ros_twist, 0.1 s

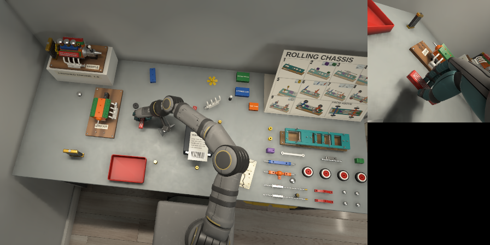R 496 303 45, 1 17 -98, -2 98 17, 12, tips 13 26 104, 17 51 105, 3 50 106. Base. Camera 139 89 1153, 31 3 -95, 11 -99 0

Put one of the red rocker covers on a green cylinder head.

twist: {linear: {x: 0.026, y: 0.147, z: 0.078}, angular: {x: 0.74, y: -0.04, z: -0.01}}
gripper: {position: 0.000}
thumb: {thumb_x: 0.000, thumb_y: 0.000, thumb_z: 0.000}
index: {index_x: 0.000, index_y: 0.000, index_z: 0.000}
middle: {middle_x: 0.000, middle_y: 0.000, middle_z: 0.000}
cmd_vel: {linear: {x: 0.000, y: 0.000}, angular: {z: 0.00}}
